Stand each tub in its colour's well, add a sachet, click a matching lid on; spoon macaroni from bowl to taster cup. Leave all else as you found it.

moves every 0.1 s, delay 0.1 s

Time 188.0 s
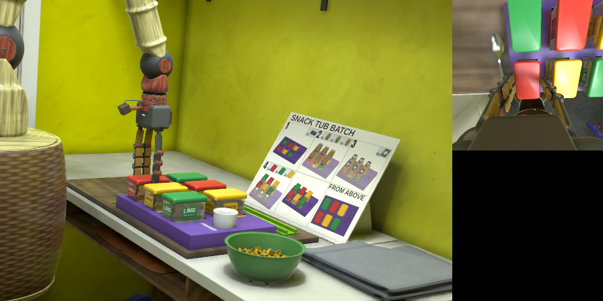C511 R462608716500600500557500418059e421446685

R500499498500500500510
hold
hold
hold
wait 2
R499497499
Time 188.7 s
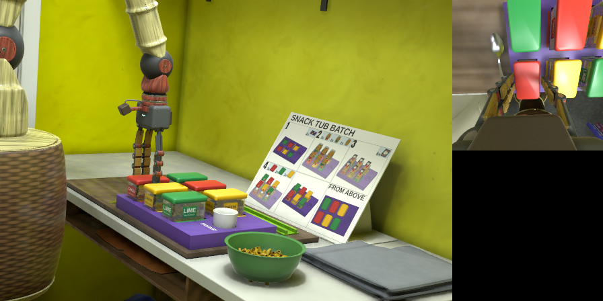C511 R462608715500600500557500418069e422446685

R499489500
R497480503501500499460
R492479511502500497460
R485485520504500495460
R479497529505500493500
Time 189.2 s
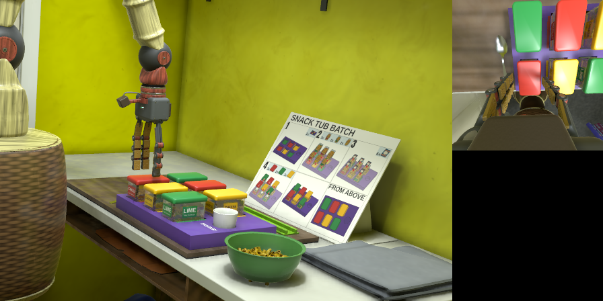C511 R460602718502600501557500418069e417443683

R477508534506500493500
R479521528505499494460
R486530519504499496500
R492530509503500498500
R496524504
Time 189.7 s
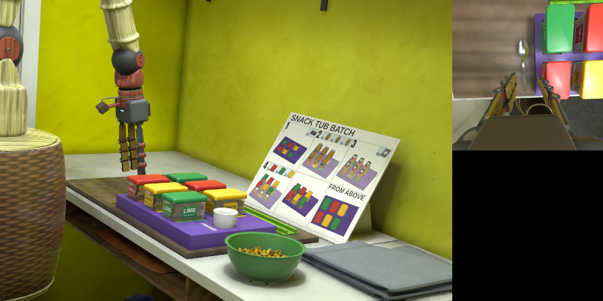C511 R451608732513599508557499418046e411446691

R498513500
hold
hold
hold
hold
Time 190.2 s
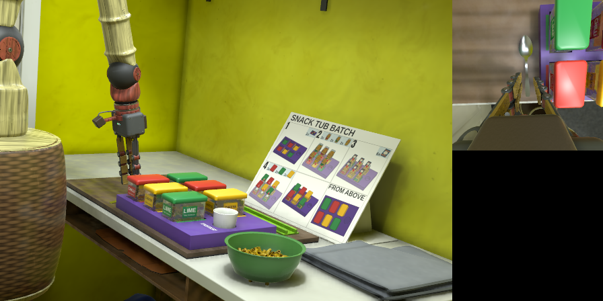C511 R450615733514599510557500418028e413451694

hold
R500506500501500499500
R500514500
R499518500
R500518500
